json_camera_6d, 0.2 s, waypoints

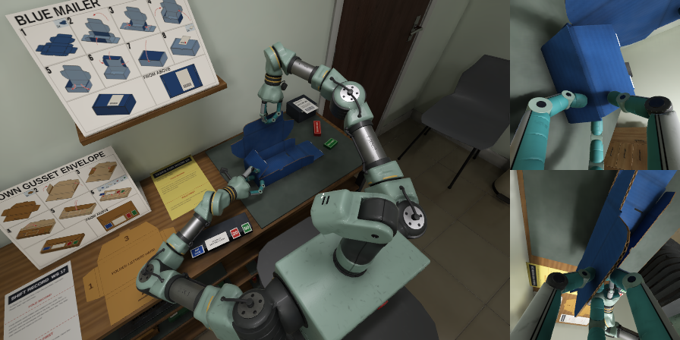R 47 -198 971, -10 76 64, 38 62 -68, 0, tips 0 -7 145, 6 5 145, -3 6 145. L 8 30 996, 63 -35 69, 10 -84 -53, 35, tips 0 28 143, 18 -10 141, -25 -11 143. Base. Camera 862, -6 -63 -77
{"right": {"position": [0.047, -0.198, 0.971], "rotation": [0.919, -0.172, 0.354, 0.380, 0.623, -0.683], "gripper": 0.000, "thumb": [0.000, -0.007, 0.145], "index": [0.006, 0.005, 0.145], "middle": [-0.003, 0.006, 0.145]}, "left": {"position": [0.008, 0.030, 0.996], "rotation": [-0.768, -0.404, 0.496, 0.104, -0.844, -0.526], "gripper": 0.035, "thumb": [0.000, 0.028, 0.143], "index": [0.018, -0.010, 0.141], "middle": [-0.025, -0.011, 0.143]}, "base": [0.000, 0.000, 0.000]}

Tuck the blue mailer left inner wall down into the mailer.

{"right": {"position": [0.047, -0.196, 0.974], "rotation": [0.919, -0.171, 0.354, 0.380, 0.620, -0.687], "gripper": 0.040, "thumb": [0.000, 0.022, 0.124], "index": [-0.026, -0.015, 0.112], "middle": [0.028, -0.016, 0.111]}, "left": {"position": [0.007, 0.024, 1.001], "rotation": [-0.754, -0.395, 0.525, 0.095, -0.857, -0.507], "gripper": 0.034, "thumb": [0.000, 0.029, 0.144], "index": [0.021, -0.012, 0.144], "middle": [-0.021, -0.012, 0.144]}, "base": [0.000, 0.000, 0.000]}
